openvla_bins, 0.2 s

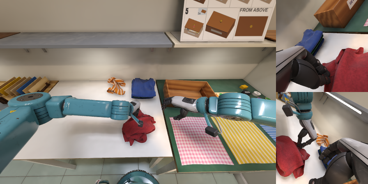R 154 100 444, -22 60 77, -68 -66 32, 52, tips 15 13 124, 21 80 125, 4 81 126. L -15 135 549, 0 69 72, -36 67 -64, 0, tips 15 -38 125, 22 -50 126, 4 -48 126. Base. Head -1 46. Camera 1339, 0 -70 -72

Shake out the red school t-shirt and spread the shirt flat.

130 127 130 124 129 152 138 128 128 128 128 128 128 128 128 128 128 118 121 132 129 127 0 128 128 128 128 128 128 128 128 128 128 128 128 128 128
